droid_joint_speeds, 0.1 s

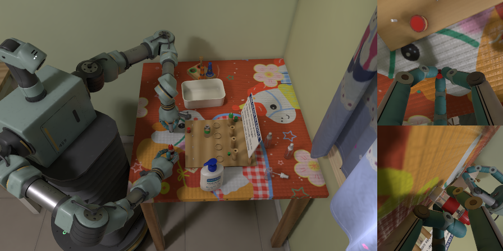R joints 84 7 -122 95 -144 -10 -137, 386 211 23, -16 89 -43, -10 41 90, 29, tips 0 29 103, 21 9 153, -16 4 151. L joints 75 75 -87 138 -133 103 -22, 312 333 30, -1 0 -100, 60 -80 -1, 7, tips 0 11 146, 11 -6 146, -10 -5 146. Torso joints 252. Base. Camera 828 -375 1102, -32 55 -77, 88 48 -3

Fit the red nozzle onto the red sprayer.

[0.00, 0.00, 0.00, 0.00, 0.00, 0.00, 0.00, 0.90, 0.000, 0.000, 0.000, 0.000, 0.000, 0.000, 0.000, 0.000, 0.000, 0.55, -0.22, 0.31, -0.01, 0.37, 0.67, -0.14, 1.00, 0.000, 0.000, 0.000, 0.000, 0.000, 0.000, 0.000, 0.000, 0.000, 0.000, 0.000, 0.000, 0.00]
